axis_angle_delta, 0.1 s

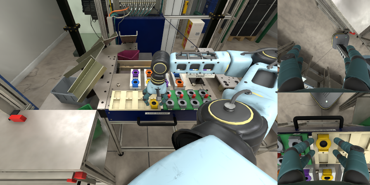R 325 -351 43, 0 0 -100, 67 74 0, 48, tips 18 -32 131, 19 33 131, -19 33 131, -19 -32 131. L 328 464 448, 0 0 -100, 0 -100 0, 112, tips 19 66 131, 19 -66 131, -19 -66 131, -19 66 131. Base. Head -42 48. Camera 110 -53 506, 50 -45 -74, -67 -74 0

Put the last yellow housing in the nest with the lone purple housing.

right position: 0.0 0.0 -1.5; rotation: 0.02 0.12 0.99 0.5; gripper: 2.8; thumb: 0.0 1.2 0.0; index: 0.0 -1.2 0.0; middle: 0.0 -1.2 0.0; ring: 0.0 1.2 0.0
left position: 0.0 0.0 0.0
head: 0.1 -0.1
